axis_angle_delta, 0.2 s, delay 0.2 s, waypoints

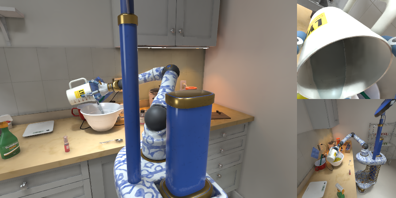R 590 259 271, 40 89 -20, 91 -39 11, 112, tips 0 -72 147, 51 30 147, -53 31 146. Base. Camera -542 294 497, 89 -38 -25, -39 -92 -1

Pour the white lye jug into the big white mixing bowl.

position: 0.0 -0.3 0.1; rotation: 0.97 -0.23 0.00 1.9; gripper: 9.7; thumb: 0.0 3.1 0.0; index: -3.3 -2.0 -0.6; middle: 3.5 -2.0 -0.6
base: 0.0 0.0 0.0
